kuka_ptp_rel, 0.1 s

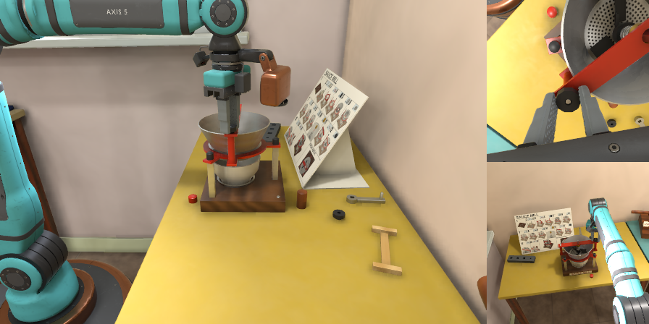R joints 59 -2 93 0 89 26, 352 -495 222, 0 0 -100, 100 8 0, 27. Base. Camera -187 -900 455, 74 51 -43, 56 -83 -2

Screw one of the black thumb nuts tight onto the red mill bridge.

PTP_REL {A1 0.02, A2 0.00, A3 0.00, A4 0.06, A5 0.01, A6 10.49}
GRIP(22.0)
